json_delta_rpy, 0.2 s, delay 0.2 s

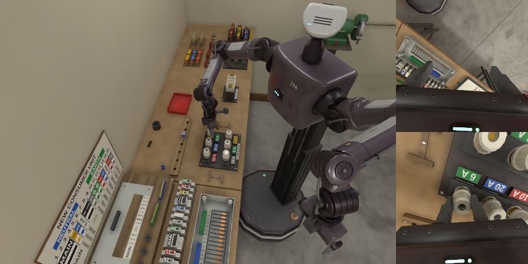R 345 -272 81, 0 0 -100, 17 98 0, 33. L 404 481 471, 0 0 -100, 0 100 0, 110. Base. Camera 771 594 1249, -24 -59 -77, -90 43 -5

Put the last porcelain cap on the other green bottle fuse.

{"right": {"rotation": {"roll": 0.0, "pitch": 0.0, "yaw": -1.1}, "grip": 0.43}}
